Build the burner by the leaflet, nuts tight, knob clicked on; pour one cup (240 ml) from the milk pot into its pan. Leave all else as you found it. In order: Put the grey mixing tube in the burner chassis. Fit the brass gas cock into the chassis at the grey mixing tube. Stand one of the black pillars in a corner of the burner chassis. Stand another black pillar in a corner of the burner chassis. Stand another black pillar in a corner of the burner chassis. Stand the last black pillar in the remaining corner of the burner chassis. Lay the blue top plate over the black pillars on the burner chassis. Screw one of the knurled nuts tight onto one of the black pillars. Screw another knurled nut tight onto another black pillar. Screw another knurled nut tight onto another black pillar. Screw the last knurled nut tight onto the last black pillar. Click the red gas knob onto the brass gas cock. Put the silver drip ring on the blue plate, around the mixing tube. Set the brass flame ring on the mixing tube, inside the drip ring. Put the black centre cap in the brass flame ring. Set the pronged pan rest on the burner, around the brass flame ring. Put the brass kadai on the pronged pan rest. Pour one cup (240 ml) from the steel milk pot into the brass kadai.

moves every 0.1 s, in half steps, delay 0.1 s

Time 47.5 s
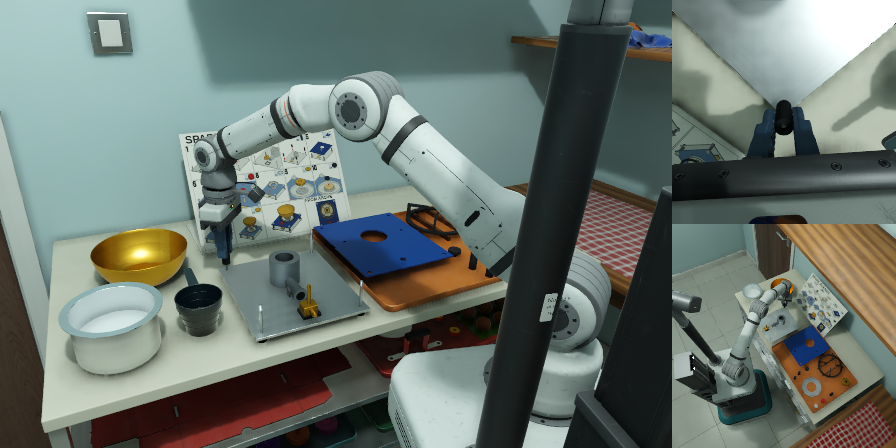C525 R441631491500600500479500402017e512537442

R500516500
hold
hold
R500504500500500500515
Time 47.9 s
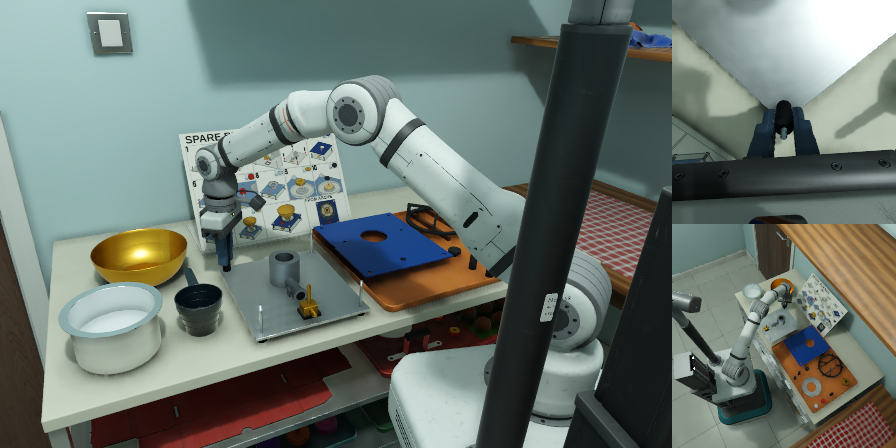C525 R441635491500600500479500402017e511539443

hold
hold
hold
hold
hold
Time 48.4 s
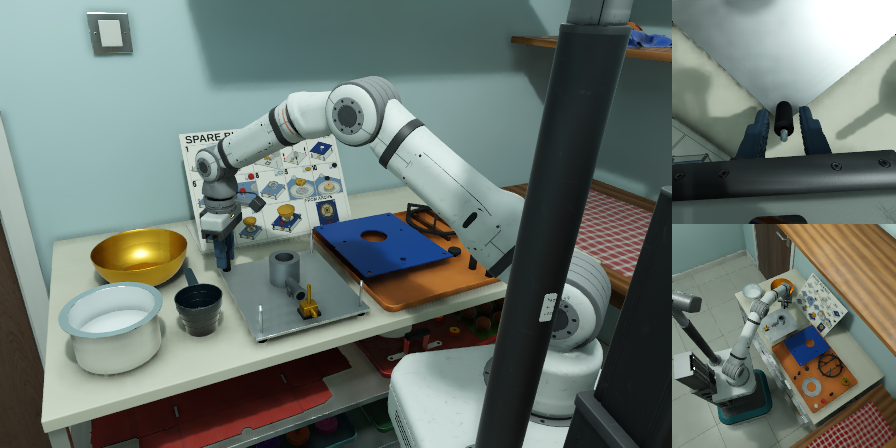C525 R441636491500600500479500402032e511539443

hold
hold
R500484500
R500466500
R502434501
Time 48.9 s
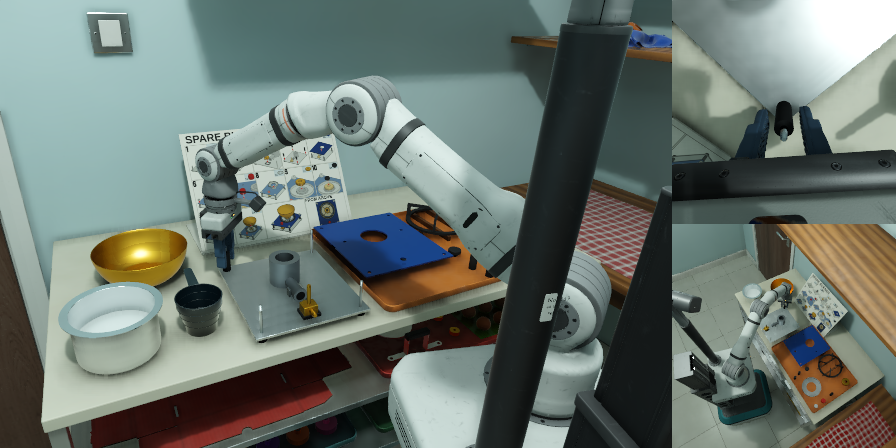C525 R441635491500600500479500402032e512539443

R513416500498502499504
R543418505500506500500
R578442507500510500500
R605472510500514500500
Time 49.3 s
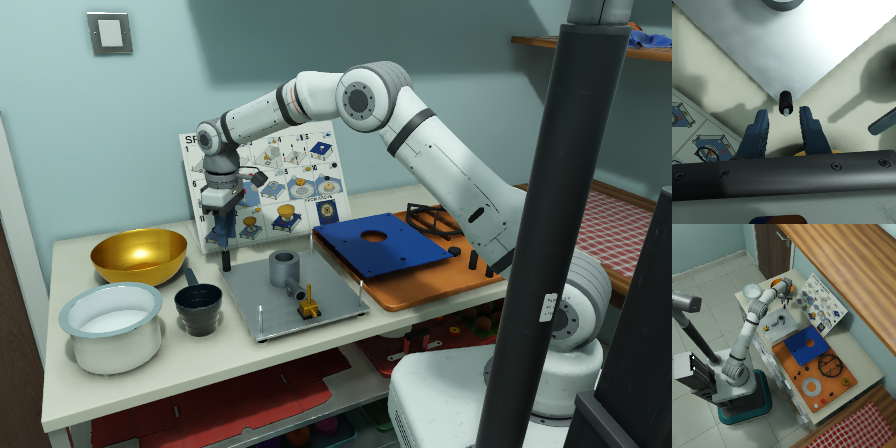C525 R444620491500600500477500403032e517531441

R615492511498516499500
R617502510499516497500
R617502510501516498500
R617502510500516500500
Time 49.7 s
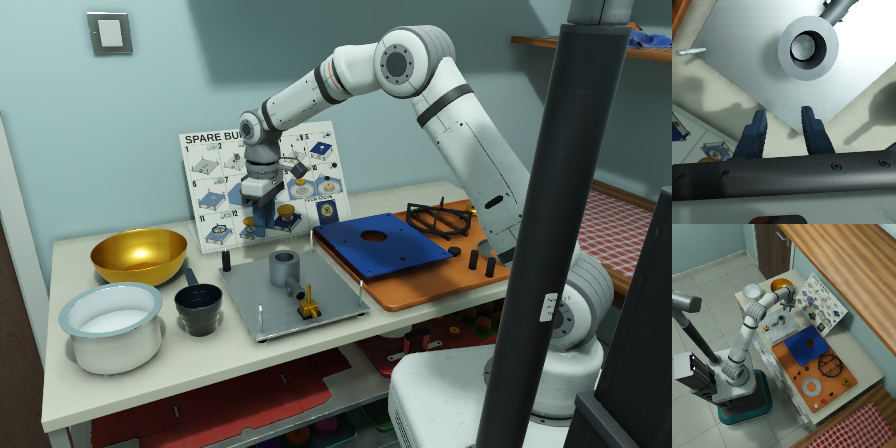C525 R466617493500600500467500406036e530518439

R617504512500516500500
R617504512500516500500
R617504510501516498500
R617502510501516498500
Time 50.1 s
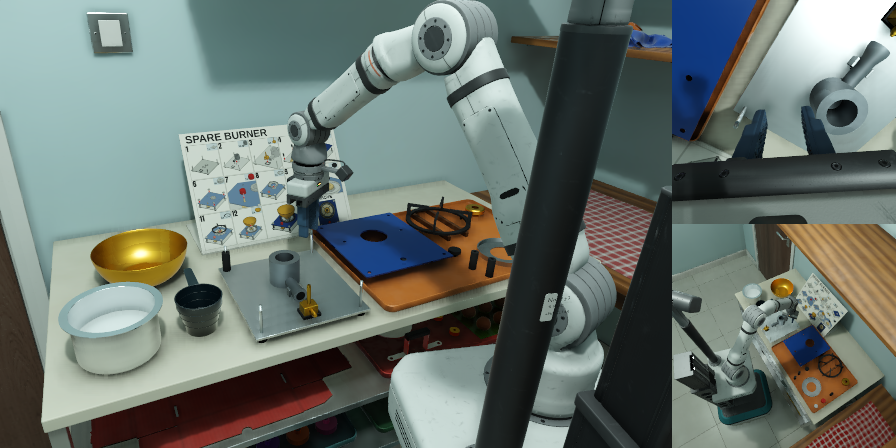C525 R490618496499600500457500410036e544510437

R617504512499516497500
R615508511498516499500
R615510511500516500500
R617510512501516498500
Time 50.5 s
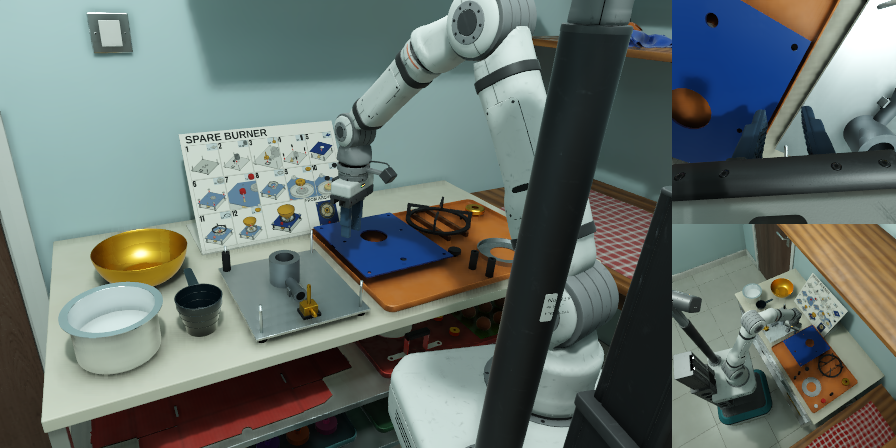C525 R514619498500600500447500415036e555505436

R617510512501516498500
R615512511500516500500
R616512509500516500500
R617512512501516498500
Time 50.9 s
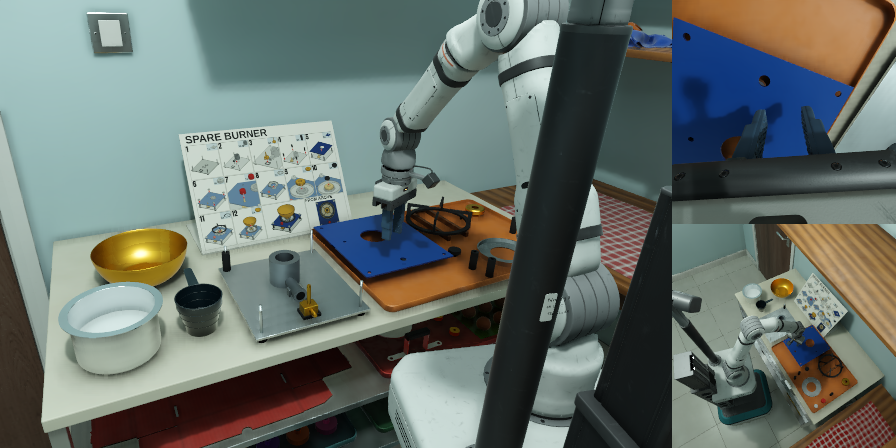C525 R537621500499600500437500422036e565502435

R617512512501516498500
R615512511501516498500
R615512511501516498500
R610512512499514497500
